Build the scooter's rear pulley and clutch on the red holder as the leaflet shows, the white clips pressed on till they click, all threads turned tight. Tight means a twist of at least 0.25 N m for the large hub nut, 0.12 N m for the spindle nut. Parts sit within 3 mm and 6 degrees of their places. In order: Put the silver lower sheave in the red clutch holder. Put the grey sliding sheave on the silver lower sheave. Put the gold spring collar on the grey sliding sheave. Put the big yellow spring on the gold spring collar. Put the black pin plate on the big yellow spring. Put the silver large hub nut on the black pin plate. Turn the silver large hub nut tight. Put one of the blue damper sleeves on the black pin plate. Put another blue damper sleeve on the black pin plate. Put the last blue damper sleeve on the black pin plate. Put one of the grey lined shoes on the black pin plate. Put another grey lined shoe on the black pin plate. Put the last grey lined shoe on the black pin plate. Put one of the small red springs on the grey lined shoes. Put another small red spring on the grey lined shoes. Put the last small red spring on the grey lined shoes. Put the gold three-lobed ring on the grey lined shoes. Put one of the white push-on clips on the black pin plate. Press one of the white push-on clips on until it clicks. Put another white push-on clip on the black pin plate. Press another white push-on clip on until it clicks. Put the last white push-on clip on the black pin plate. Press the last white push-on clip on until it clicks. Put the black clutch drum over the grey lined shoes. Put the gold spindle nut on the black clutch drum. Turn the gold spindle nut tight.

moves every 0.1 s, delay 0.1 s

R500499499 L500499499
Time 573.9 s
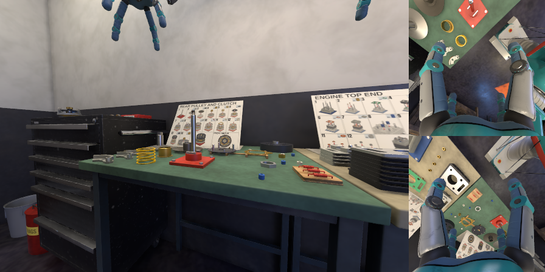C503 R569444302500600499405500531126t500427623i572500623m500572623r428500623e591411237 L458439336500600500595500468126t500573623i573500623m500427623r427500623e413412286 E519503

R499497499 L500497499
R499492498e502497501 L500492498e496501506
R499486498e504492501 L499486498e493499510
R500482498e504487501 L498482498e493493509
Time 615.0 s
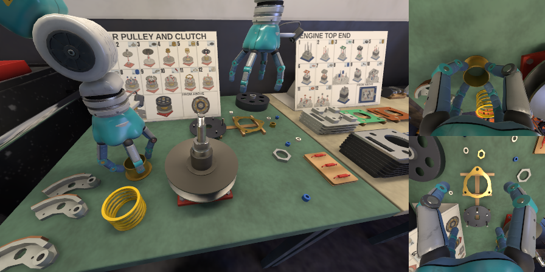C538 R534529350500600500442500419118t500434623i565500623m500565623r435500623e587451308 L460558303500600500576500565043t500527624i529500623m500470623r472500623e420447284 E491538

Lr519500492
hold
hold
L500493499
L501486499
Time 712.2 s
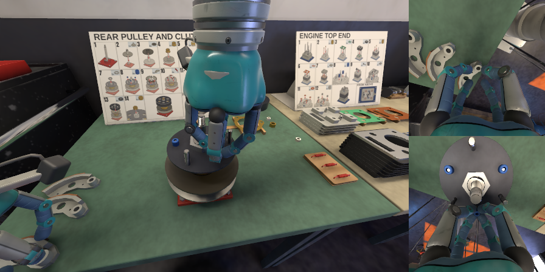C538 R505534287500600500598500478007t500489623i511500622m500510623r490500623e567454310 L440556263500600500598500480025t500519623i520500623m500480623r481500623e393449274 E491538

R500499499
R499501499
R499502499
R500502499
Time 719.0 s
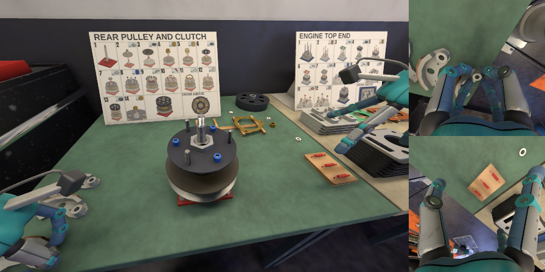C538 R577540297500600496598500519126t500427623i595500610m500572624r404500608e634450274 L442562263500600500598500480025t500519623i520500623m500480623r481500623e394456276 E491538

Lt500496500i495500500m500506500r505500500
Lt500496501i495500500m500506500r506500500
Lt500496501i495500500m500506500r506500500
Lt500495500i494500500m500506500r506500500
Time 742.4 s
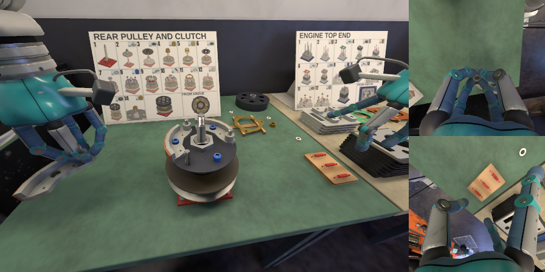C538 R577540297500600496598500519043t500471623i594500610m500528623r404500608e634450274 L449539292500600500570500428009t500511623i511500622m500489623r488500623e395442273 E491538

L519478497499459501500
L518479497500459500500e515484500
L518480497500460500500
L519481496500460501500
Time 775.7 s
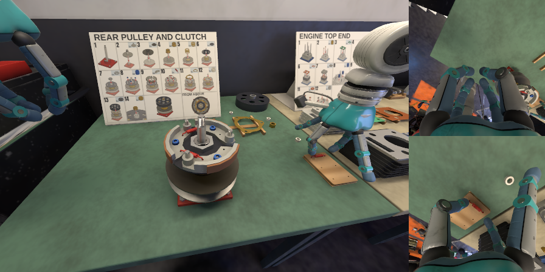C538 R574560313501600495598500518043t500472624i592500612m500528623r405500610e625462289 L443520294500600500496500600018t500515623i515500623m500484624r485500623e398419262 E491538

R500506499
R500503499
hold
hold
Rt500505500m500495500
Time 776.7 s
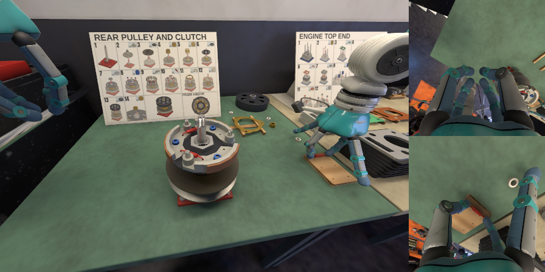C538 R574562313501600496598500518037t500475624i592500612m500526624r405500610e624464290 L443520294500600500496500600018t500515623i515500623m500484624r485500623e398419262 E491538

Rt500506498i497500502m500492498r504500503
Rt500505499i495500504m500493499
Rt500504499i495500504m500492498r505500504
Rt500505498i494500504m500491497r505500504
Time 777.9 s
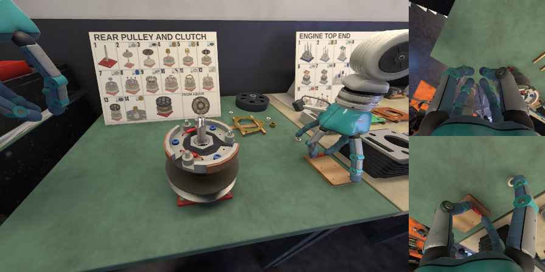C538 R574561313501600495598500518028t500479622i578500620m500521622r419500620e624463289 L443520294500600500496500600018t500515623i515500623m500484624r485500623e398419262 E491538

R500473499m500492496r503500501e505483493
R498466499500502500500t500506498m500492497e505480492
R494465498500506500500m500493497r503500501e502482494
R483467496500512500500t500505498
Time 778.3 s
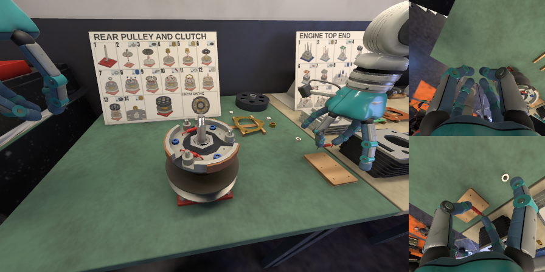C538 R573551313501600496599500517028t500479623i576500621m500521622r423500621e626457287 L443520294500600500496500600018t500515623i515500623m500484624r485500623e398419262 E491538

R469471492500520500500m500494498
R458474490499528500500t500504498i501500500m500495498
R453477490499533500500t500503498i502500499m500496498r498500499
R453479489500536500500t500502499i504500499m500497499r496500498
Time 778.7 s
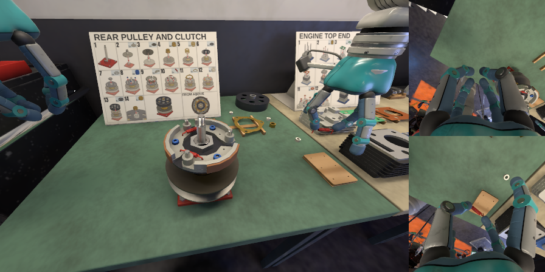C538 R561538310500600495599500488028t500479623i576500621m500521622r424500622e622452289 L443520294500600500496500600018t500515623i515500623m500484624r485500623e398419262 E491538

R454480489500538500500t500503499i504500498m500496498r495500498e469491521
R455480489499539500500t500506498i502500499m500492497r497500499e465489520
R454480489499539500500t500507497i498500501m500490496r501500501
R453481489500539500500r503500502
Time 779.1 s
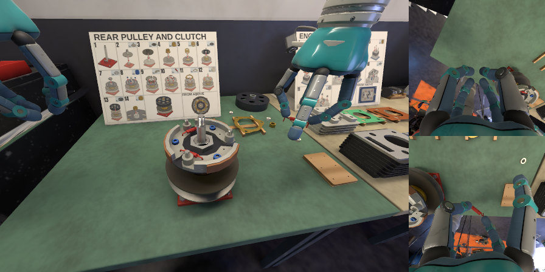C538 R541530306498600496578499438028t500479622i580500620m500521622r420500620e608449298 L443520294500600500496500600018t500515623i515500623m500484624r485500623e398419262 E491538

R453481488500538500500i497500502
R454483488500534500500t500506497i497500501m500491496
R457486490500528500500
R464493491500522500500e463493507
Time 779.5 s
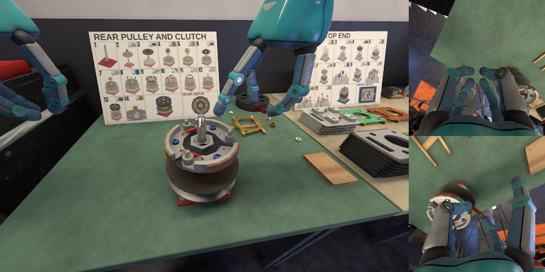C538 R521522301496600498534499406028t500479622i577500621m500521622r422500621e591445305 L443520294500600500496500600018t500515623i515500623m500484624r485500623e398419261 E491538

R473502493500516501500
R483513496500509501500
R494523498500504500500
R499525499500502500500
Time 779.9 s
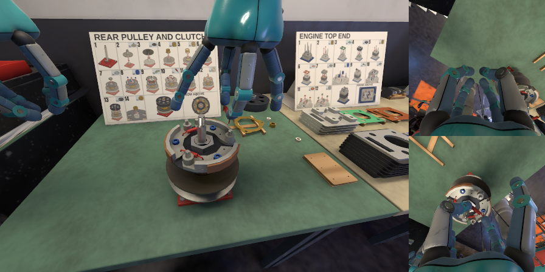C538 R508523298495600499510500400028t500479622i575500622m500521622r423500622e578444308 L443520294500600500496500600018t500515623i515500623m500484624r485500623e398419262 E491538

R500519499
R501511499
R501504499
hold
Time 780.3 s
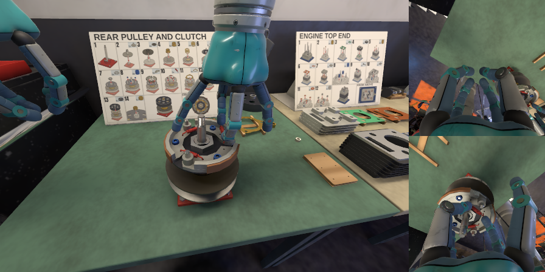C538 R508532298496600499508499400028t500479622i575500622m500521622r423500622e576450309 L443520294500600500496500600018t500515623i515500623m500484624r485500623e398419262 E491538

hold
hold
R500499498502500499500
R500499496505500499500
R500500495506499499500
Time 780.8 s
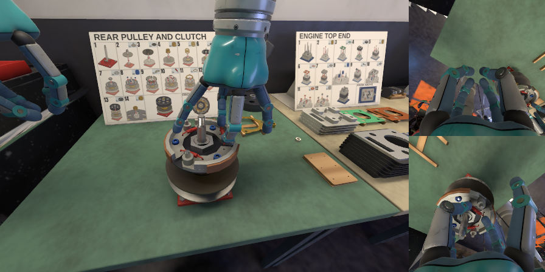C538 R508532298496600500508501400028t500479622i575500622m500521622r423500622e575450309 L443520294500600500496500600018t500515623i515500623m500484624r485500623e398419262 E491538

R500500496505499499500
R500500498503500499500
R500500499
R500501499
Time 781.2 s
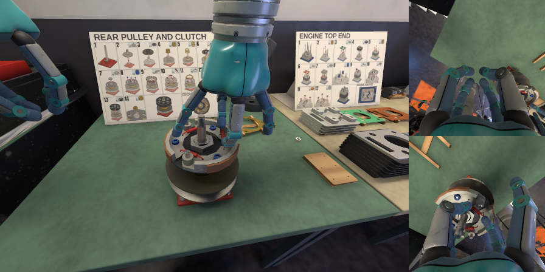C538 R508533297497600507509507401028t500479622i575500622m500521622r423500622e572449309 L443520294500600500496500600018t500515623i515500623m500484624r485500623e398419262 E491538

R500502499
R500501500
R500500501
R500499501498500500500
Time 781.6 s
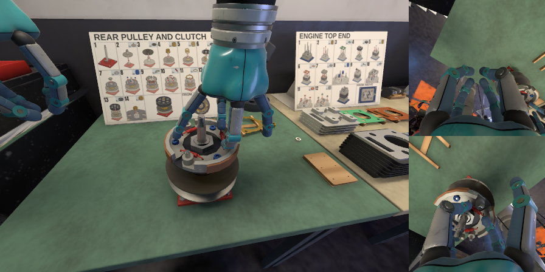C538 R508534297497600507508507401028t500479622i575500622m500521622r423500622e572449309 L443520294500600500496500600018t500515623i515500623m500484624r485500623e398419262 E491538

R500499501496500500500
R500499501495500500500
R500500500495500500500
R500500500495500500500
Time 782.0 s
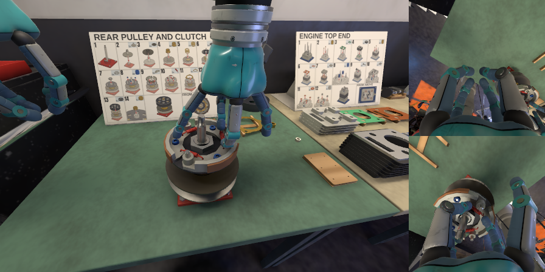C538 R508534297498600502508502400028t500479622i575500622m500521622r423500622e573450310 L443520294500600500496500600018t500515623i515500623m500484624r485500623e398419262 E491538

R500500501496500500500
hold
R500499499499500500500
hold
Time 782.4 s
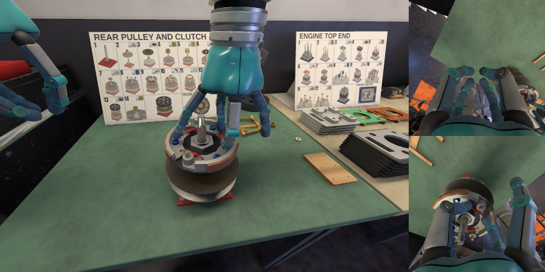C538 R508535298498600496509497400028t500479622i575500622m500521622r423500622e574452310 L443520294500600500496500600018t500515623i515500623m500484624r485500623e398419262 E491538

hold
hold
R501500500
R501501500
R500502499e498499500
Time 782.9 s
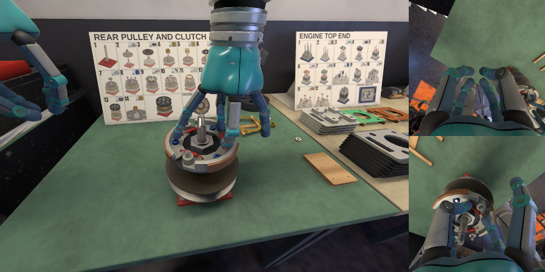C538 R508535298498600496509496400028t500479622i575500622m500521622r423500622e574452310 L443520294500600500496500600018t500515623i515500623m500484624r485500623e398419262 E491538

R500501499
R500500499500500499500
hold
hold
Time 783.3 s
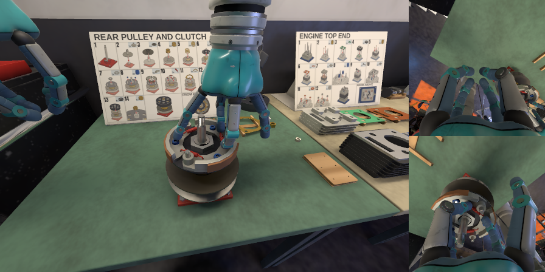C538 R508535298498600496508496400028t500479622i575500622m500521622r423500622e574452310 L443520294500600500496500600018t500515623i515500623m500484624r485500623e398419262 E491538

Rt500505498i502500499m500491496r498500499
Rt500499500i510500495m500498499r491500495
Rt500493501i513500493m500505500r484500489
Rt500491501i516500490m500508501r485500489
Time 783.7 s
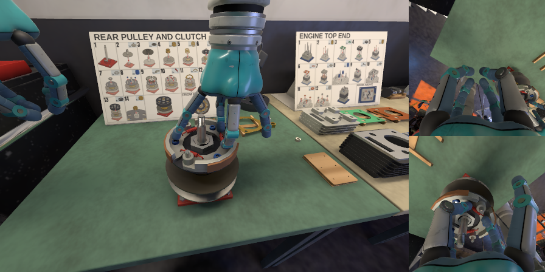C538 R508535298498600496508496400029t500479622i580500619m500522622r418500619e573452310 L443520294500600500496500600018t500515623i515500623m500484624r485500623e398419262 E491538

Rt500490502i513500491m500509502r489500491
Rm500506501r493500494
Rt500498500i505500496m500502500r496500497
Rm500501500
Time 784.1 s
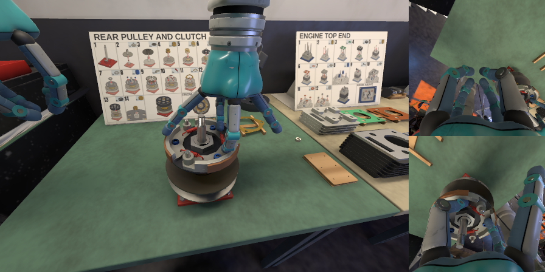C538 R508536298498600496509496400045t500471623i595500610m500529623r405500609e573452310 L443520294500600500496500600018t500515623i515500623m500484624r485500623e398419262 E491538

R501496500t500499500
R501491500
R500486499t500499501
R500481499
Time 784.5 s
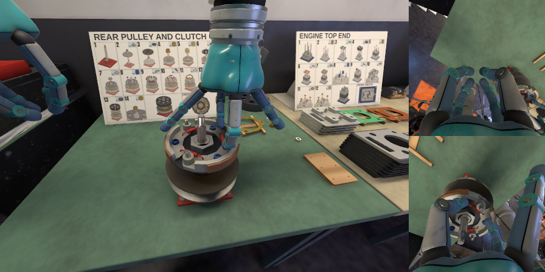C538 R508534298498600496509496400046t500470623i596500609m500529623r403500608e574451310 L443520294500600500496500600018t500515623i515500623m500484624r485500623e398419261 E491538

R500480499
R500483499t500501500
R500489499
R500494499
